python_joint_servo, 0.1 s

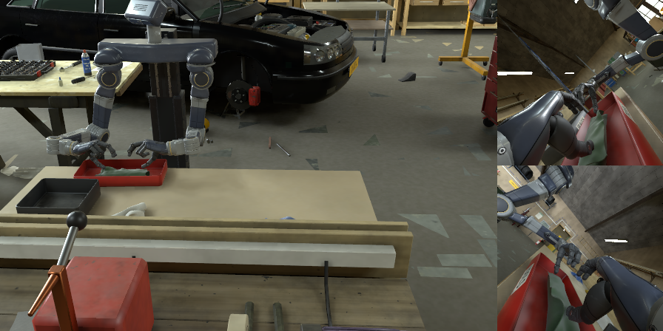R joints 76 21 -59 88 104 -97 -90, 403 -155 905, 22 72 -65, 0 67 74, 60, tips 15 9 124, 24 84 125, 6 84 125, -10 40 66, -21 39 59. L joints 96 -9 -92 100 76 -87 -87, 385 -35 902, 21 -73 -65, 0 67 -74, 60, tips 15 -9 124, 24 -84 125, 7 -85 125, -10 -41 66, -21 -39 60. Torso joints 559. Base. Camera 2220 527 1744, -90 -5 -43, -5 100 -1
right.servo_j([1.328, 0.358, -1.028, 1.539, 1.821, -1.684, -1.577])
right.gripper.move(0.060)
right.move_thumb(0.015, 0.009, 0.124)
right.move_index(0.024, 0.084, 0.125)
right.move_middle(0.006, 0.084, 0.125)
right.move_ring(-0.010, 0.040, 0.066)
right.move_little(-0.021, 0.039, 0.059)
left.servo_j([1.676, -0.156, -1.606, 1.749, 1.326, -1.515, -1.524])
left.gripper.move(0.060)
left.move_thumb(0.015, -0.009, 0.124)
left.move_index(0.024, -0.084, 0.125)
left.move_middle(0.007, -0.085, 0.125)
left.move_ring(-0.010, -0.041, 0.066)
left.move_little(-0.021, -0.039, 0.060)
torso.move(0.559)
base.move(0.000, 0.000, 0.000)

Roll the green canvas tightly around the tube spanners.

right.servo_j([1.334, 0.358, -1.037, 1.532, 1.821, -1.682, -1.586])
right.gripper.move(0.061)
right.move_index(0.023, 0.084, 0.125)
right.move_middle(0.006, 0.085, 0.125)
right.move_little(-0.022, 0.039, 0.059)
left.servo_j([1.674, -0.145, -1.612, 1.741, 1.336, -1.504, -1.531])
left.move_middle(0.006, -0.085, 0.125)
left.move_ring(-0.010, -0.041, 0.065)
torso.move(0.567)
